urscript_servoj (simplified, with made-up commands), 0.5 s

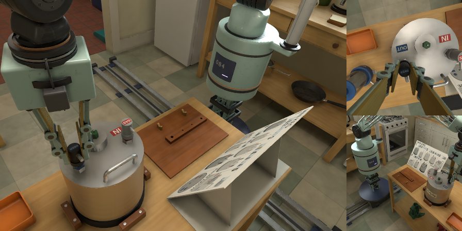R joints -13 51 63 0 65 123, 988 212 272, 0 0 -100, -93 36 0, 25. Torso joints 148. Camera 1094 581 720, -54 -49 -69, -73 68 9
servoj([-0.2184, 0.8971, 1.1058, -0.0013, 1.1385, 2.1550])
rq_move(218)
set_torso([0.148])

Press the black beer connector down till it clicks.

servoj([-0.2189, 0.9092, 1.1180, -0.0031, 1.1148, 2.1500])
rq_move(255)
